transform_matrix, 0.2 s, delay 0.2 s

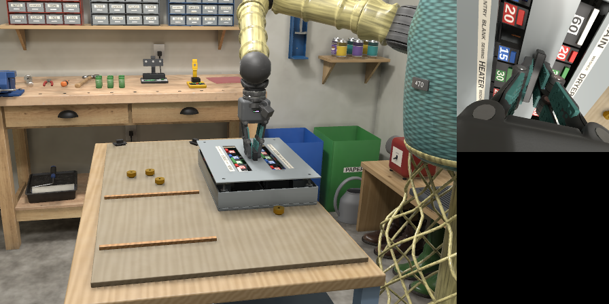R 571 -206 111, 0 1 -100, 99 -12 0, 12. Base. Camera 1054 1020 528, -30 -90 -31, -95 31 2
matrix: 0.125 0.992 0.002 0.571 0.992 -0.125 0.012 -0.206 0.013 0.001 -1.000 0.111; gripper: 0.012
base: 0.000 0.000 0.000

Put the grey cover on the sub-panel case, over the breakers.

matrix: 0.125 0.992 0.003 0.571 0.992 -0.125 0.012 -0.206 0.012 0.001 -1.000 0.104; gripper: 0.000
